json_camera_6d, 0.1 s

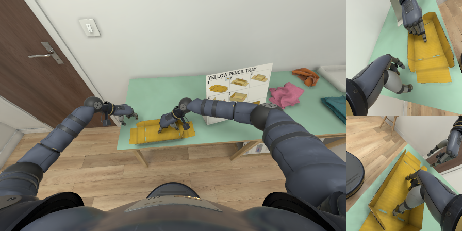R -32 89 736, 4 57 82, -99 13 -5, 69, tips 15 -12 123, 15 101 125, 6 44 74, -10 40 66, -21 39 60. L -250 32 725, 0 58 82, -85 43 -30, 35, tips 16 -12 125, 16 -82 126, 6 -43 73, -10 -40 65, -21 -40 58. Base. Head 0 55. Camera 675, 0 -57 -82
{"right": {"position": [-0.032, 0.089, 0.736], "rotation": [0.138, 0.808, -0.572, -0.990, 0.134, -0.050], "gripper": 0.069, "thumb": [0.015, -0.012, 0.123], "index": [0.015, 0.101, 0.125], "middle": [0.006, 0.044, 0.074], "ring": [-0.010, 0.040, 0.066], "little": [-0.021, 0.039, 0.060]}, "left": {"position": [-0.250, 0.032, 0.725], "rotation": [0.522, 0.697, -0.492, -0.853, 0.426, -0.301], "gripper": 0.035, "thumb": [0.016, -0.012, 0.125], "index": [0.016, -0.082, 0.126], "middle": [0.006, -0.043, 0.073], "ring": [-0.010, -0.040, 0.065], "little": [-0.021, -0.040, 0.058]}, "base": [0.000, 0.000, 0.000], "head": [0.000, 0.960]}

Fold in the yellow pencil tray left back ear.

{"right": {"position": [-0.031, 0.101, 0.752], "rotation": [0.137, 0.811, -0.569, -0.990, 0.132, -0.050], "gripper": 0.069, "thumb": [0.015, -0.012, 0.123], "index": [0.015, 0.105, 0.123], "middle": [0.006, 0.043, 0.074], "ring": [-0.010, 0.040, 0.067], "little": [-0.021, 0.039, 0.060]}, "left": {"position": [-0.253, 0.035, 0.731], "rotation": [0.543, 0.689, -0.481, -0.840, 0.445, -0.311], "gripper": 0.048, "thumb": [0.015, -0.003, 0.124], "index": [0.015, -0.091, 0.125], "middle": [0.006, -0.044, 0.075], "ring": [-0.010, -0.040, 0.066], "little": [-0.021, -0.040, 0.060]}, "base": [0.000, 0.000, 0.000], "head": [-0.002, 0.959]}
